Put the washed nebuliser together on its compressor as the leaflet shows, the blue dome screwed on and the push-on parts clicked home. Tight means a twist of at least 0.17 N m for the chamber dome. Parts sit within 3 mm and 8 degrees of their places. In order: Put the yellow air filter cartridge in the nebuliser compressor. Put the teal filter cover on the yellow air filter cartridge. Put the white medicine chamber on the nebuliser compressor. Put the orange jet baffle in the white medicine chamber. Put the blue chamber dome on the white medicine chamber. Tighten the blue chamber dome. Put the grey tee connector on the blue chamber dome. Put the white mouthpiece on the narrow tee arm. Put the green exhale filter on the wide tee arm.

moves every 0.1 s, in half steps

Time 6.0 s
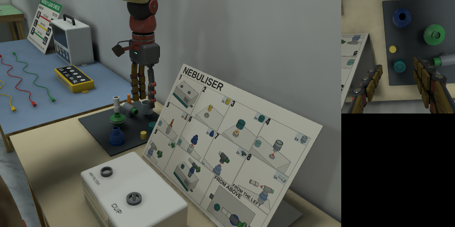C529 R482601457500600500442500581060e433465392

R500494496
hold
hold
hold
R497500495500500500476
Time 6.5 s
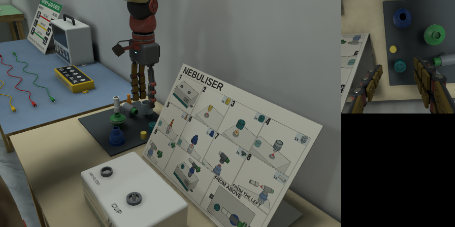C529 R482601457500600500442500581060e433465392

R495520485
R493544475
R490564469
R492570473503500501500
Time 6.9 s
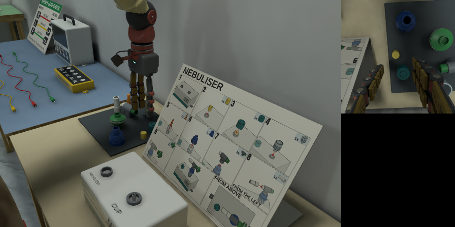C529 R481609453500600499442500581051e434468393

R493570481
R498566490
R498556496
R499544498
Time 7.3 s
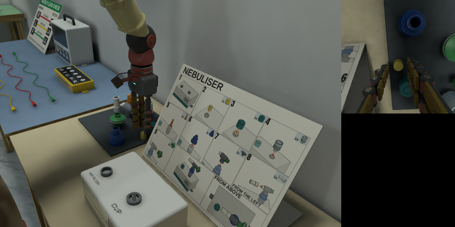C529 R480623451499600500442499581036e438475396

R499522498
R498506496
R498496496
hold
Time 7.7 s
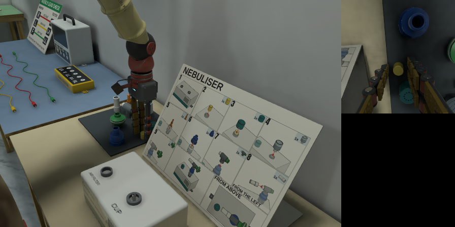C529 R480627451500600500442499581036e439477397

hold
hold
R499498498500500500464
hold
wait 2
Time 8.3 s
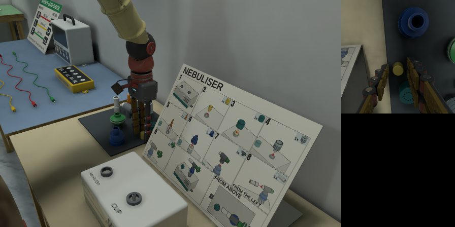C529 R480627451500600500442499581033e439477398

hold
hold
hold
hold
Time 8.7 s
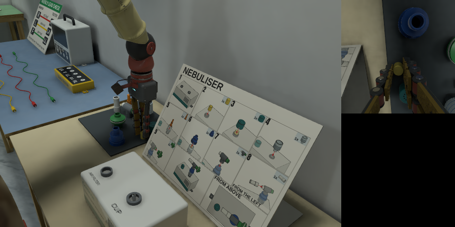C529 R480627451500600500442499581018e439477398

hold
hold
hold
hold
R498468486
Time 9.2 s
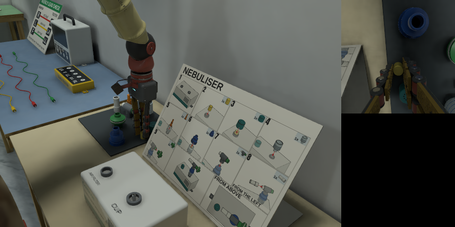C529 R480627451499600500442499581018e439477398

R492440468
R485422434
R476430403
R473438387
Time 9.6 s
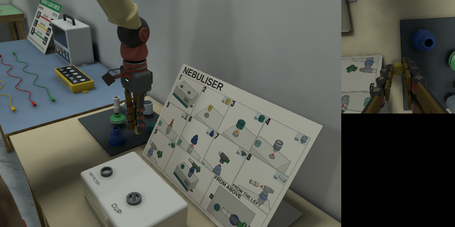C529 R476613437500600502442499581018e433465386

R471446383
R471450383
R471452381
R472454379
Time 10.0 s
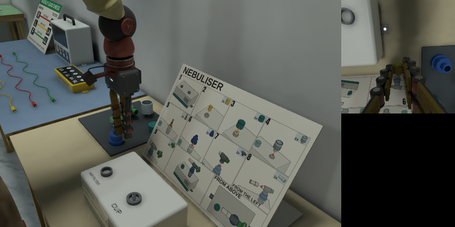C529 R471603413500600502441499581018e425453369

R471456377
R471460377
R471466383
R477482409
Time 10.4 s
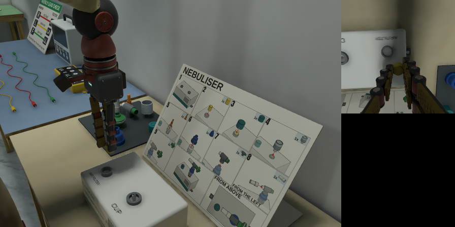C529 R465596389500600502442499581018e415444353

R486496438
R494504468
hold
hold
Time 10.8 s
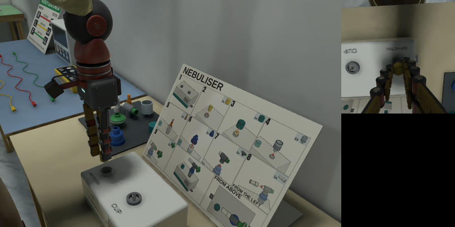C529 R464597384500600500442500581018e413443349

hold
hold
hold
hold
R498496496
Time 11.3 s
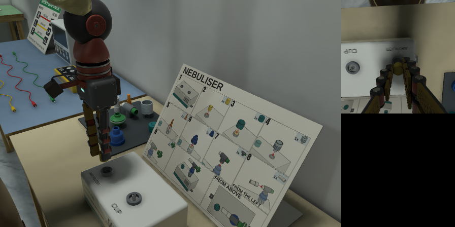C529 R464597384500600500442500581018e413443349

hold
hold
hold
R503522496
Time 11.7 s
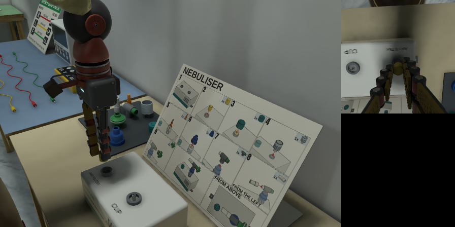C529 R464597383500600500442500581018e413443349

R503542496
R503538496
R502516499
R498504496
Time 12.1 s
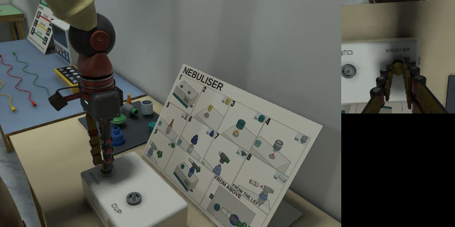C529 R465603383499600500442500581018e418446352

R496502495
R499502498
R502504499
hold
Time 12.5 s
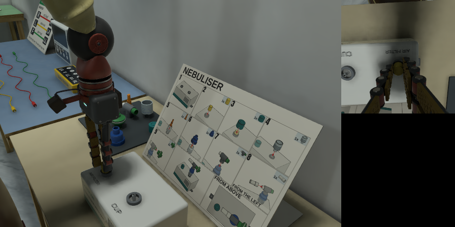C529 R464605383500600500442500581018e419447353

hold
hold
hold
R499504498
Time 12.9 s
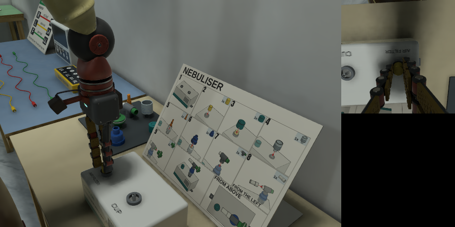C529 R465605383500600500442500581018e419447353

R499510498
R499510498
hold
hold
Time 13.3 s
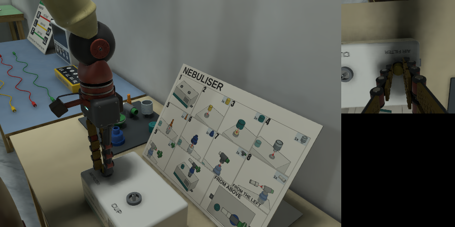C529 R465607383500600500442500581018e420448354

R498498496499500498518
hold
hold
hold
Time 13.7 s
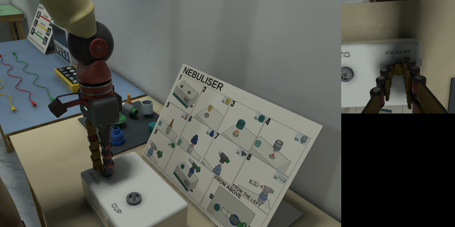C529 R465607383500600500442501581018e420448354

hold
hold
hold
hold
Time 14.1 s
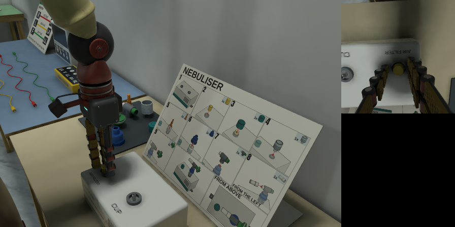C529 R465607383500600500442501581036e420448354

hold
hold
R503470507500500500515
R507446523
R518436558
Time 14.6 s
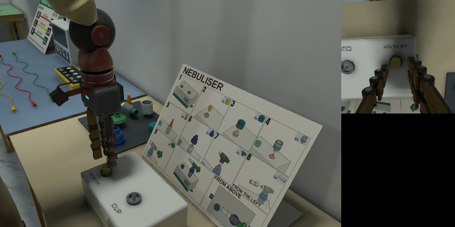C529 R465600387501600500442501581036e417446353

R526446587
R535456607501498502500
R536464614
R535470612
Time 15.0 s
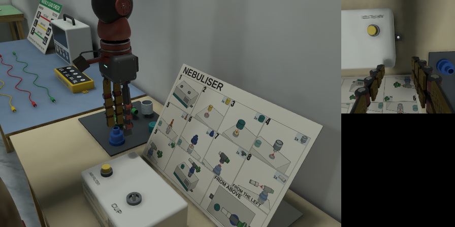C529 R472592409500600499441501581051e419446360

R533472613
R533480613
R534486614
R536498614
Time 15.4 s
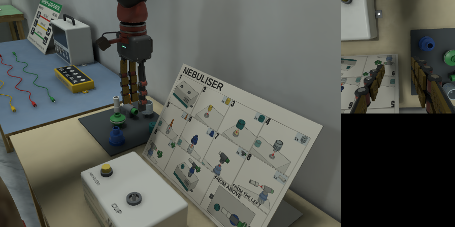C529 R479589433500600499441501581051e424451372

R536506614
R534522610
R532536605
R525562586
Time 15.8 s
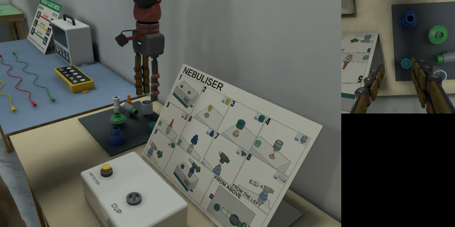C529 R485594455499600499441501581051e432461387

R519578564
R510576535
R504556514
R502528499
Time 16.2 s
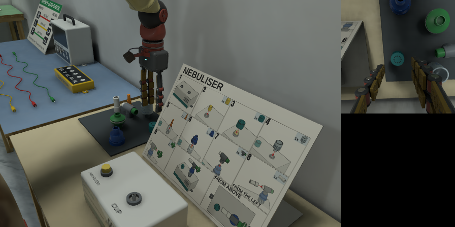C529 R488609463499600499441500581051e438473397

hold
R500496496
hold
R499502498
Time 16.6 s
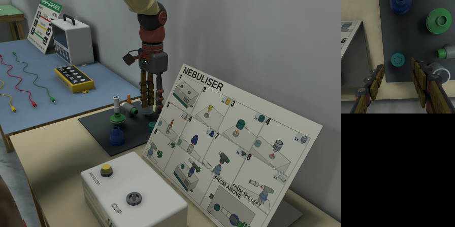C529 R488609463500600500441500581051e438473397

R501522497
R500546496
R499564494
R500568496
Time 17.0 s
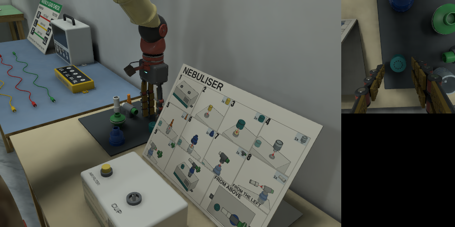C529 R488619462499600500441500581051e440478400

R500560496
R499546498
R499524498
hold
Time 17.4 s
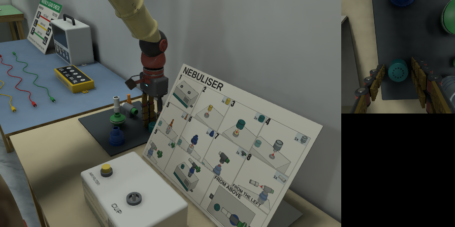C529 R488628463500600500441500581051e443484403

R498496496
hold
R498496496500500500460
R499496498500500500460
R499496498500500500460
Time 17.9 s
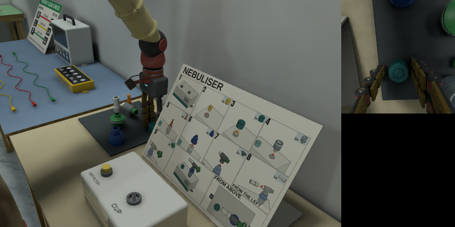C529 R488628462500600500441500581051e442484403

hold
R501496497502500499460
R501496497502500499461
hold
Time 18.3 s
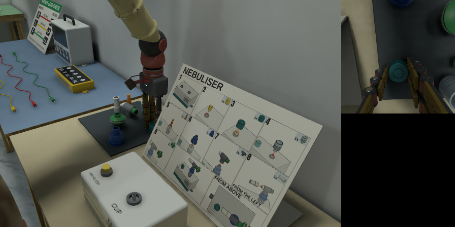C529 R488628462500600500441500581034e442484403

hold
hold
hold
R498462496
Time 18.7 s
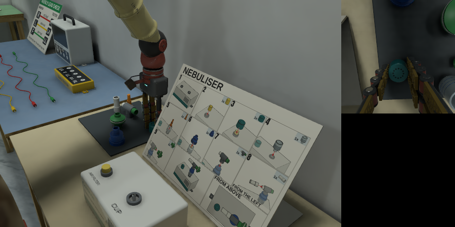C529 R488628462500600500441500581034e442484403

R497426493
R496390482
R490380465
R486378447
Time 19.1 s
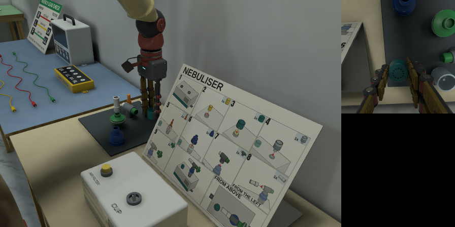C529 R487610459501600501441499581034e437472395

R478390426
R471412405
R467430392
R463450380
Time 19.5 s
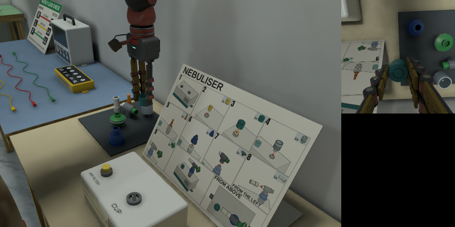C529 R482592442501600502441499581034e428456379

R463464374
R461480370
R461490370
R460502368
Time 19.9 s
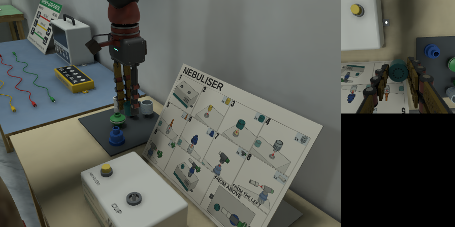C529 R474587416500600502441499581034e419446362

R461510370
R462520372
R463528380
R472530407
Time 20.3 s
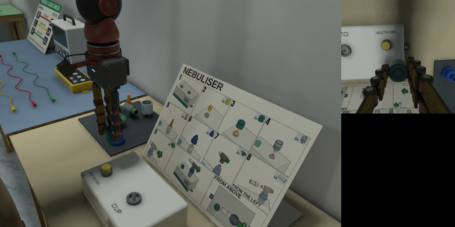C529 R467591391500600502441499581034e412443350

R480528439
R492518468
R496508486498500501500
hold
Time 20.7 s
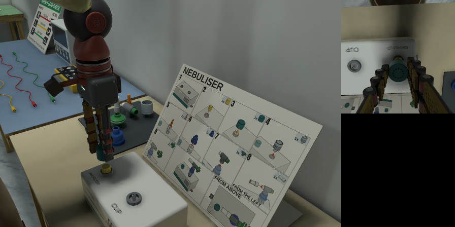C529 R465596383500600500441500581034e412443348

R499496498
R499498498
R499514498
R499532498
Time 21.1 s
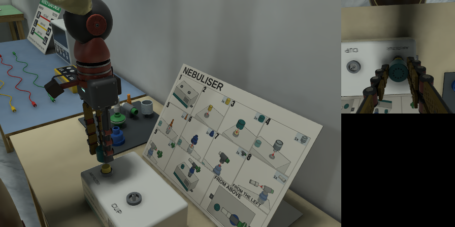C529 R464598383500600500441500581034e413444349

R499540498502500499500
R499534498
R496522495
R497510495
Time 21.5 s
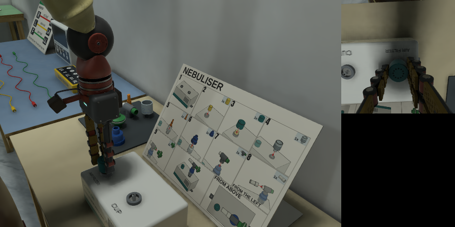C529 R464604383500600501441499581034e417447352

R498504496
R499504498
R499504498
R499504498
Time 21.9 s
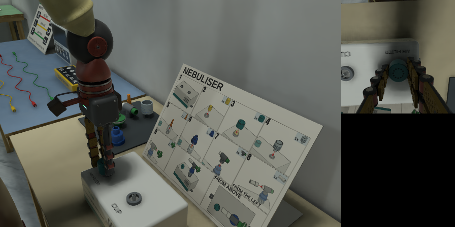C529 R464606383500600501441499581034e418447353

hold
hold
hold
R499502498
R499508498
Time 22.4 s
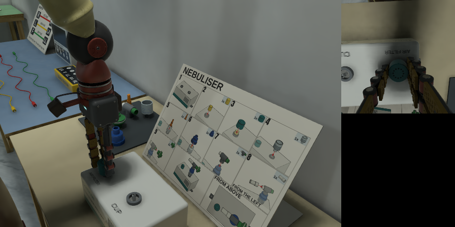C529 R464606383500600501441499581034e419448353

R499516498
R501520497
R498518496
R498518496
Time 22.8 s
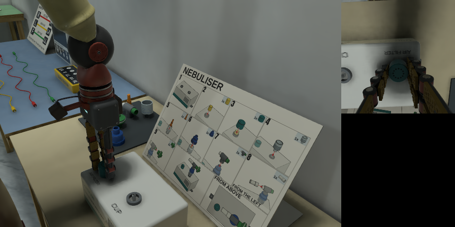C529 R465608383501600501441500581034e421449354

hold
R498514496
R498500496
R498488496
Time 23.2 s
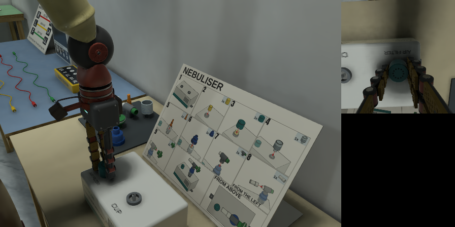C529 R465608383501600501441500581033e421449354

R498486496
hold
hold
R499490498501500502518
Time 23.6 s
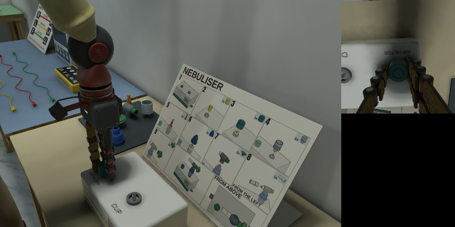C529 R465608383501600501441500581033e420449354

R499496498
hold
hold
hold
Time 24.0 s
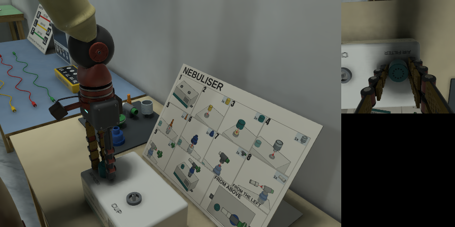C529 R465608383500600501441499581039e420449354

hold
hold
hold
R502468510500500500506
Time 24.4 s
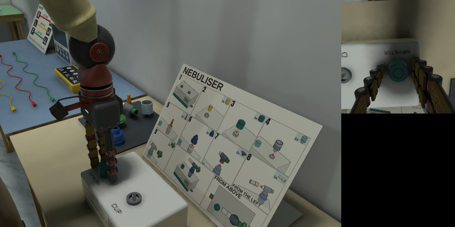C529 R465608383500600501441499581052e421449354

R506442531
R514440571
R516464605
R521484629
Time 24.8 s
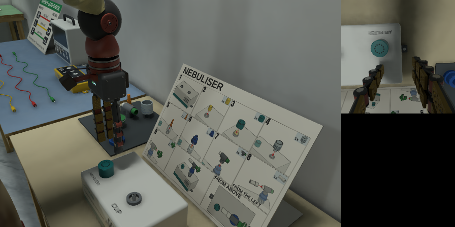C529 R467598400500600501441500581057e417446356

R522494636500500500500
R520500632
R519502630
R519506630
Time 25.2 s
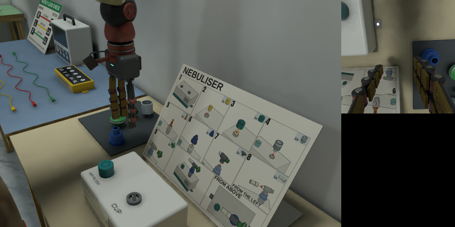C529 R472599427500600500441500581058e423452371

R520508632
R522512631
R522514631
R522516631502500499500
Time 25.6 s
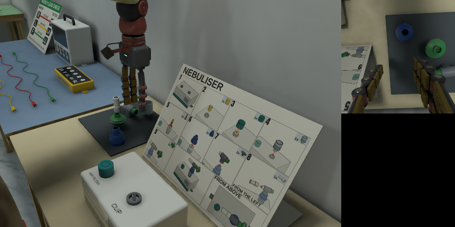C529 R476601454500600500441500581058e429462388

R519518630
R518522628
R518526622
R517526596
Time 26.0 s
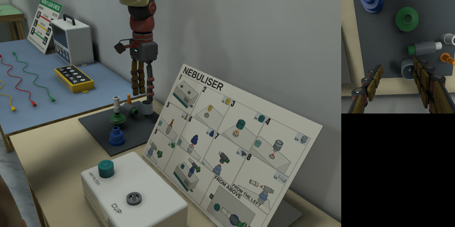C529 R480606480500600499441501581058e433476404

R511522566
R506512531
hold
hold
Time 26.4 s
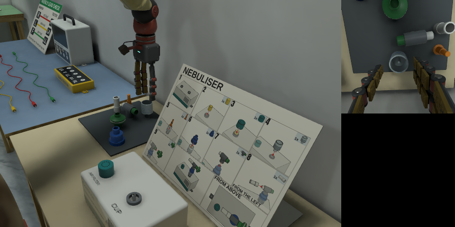C529 R481609486500600500441500581058e435483410

hold
R497518499
R498538501
R497554499
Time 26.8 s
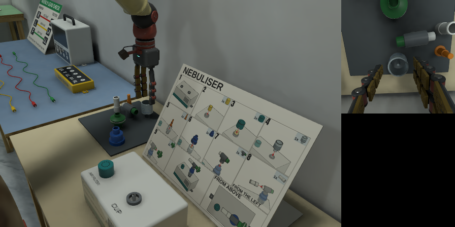C529 R480614487500600500441500581058e435485411

R499550498
R497546495
R498532496
R498516496
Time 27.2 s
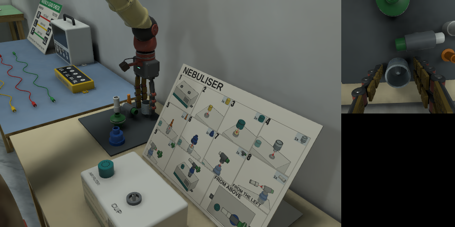C529 R480624487500600500441500581058e437491414

hold
hold
hold
R501496497500500500460
R501496497500500500460
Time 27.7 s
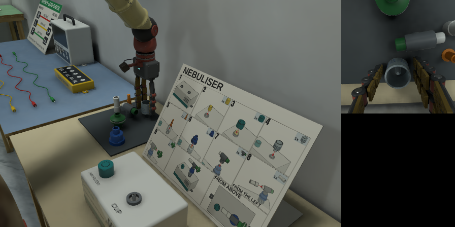C529 R480624487500600500441500581058e437491414

R501496497500500500460
R498496496
hold
R498496496500500500460
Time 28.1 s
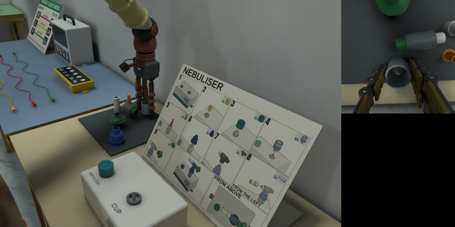C529 R480624487500600500441500581041e437491414

R499496498500500500460
R499496498500500500490
R499496498500500500490
R499496498500500500490
hold
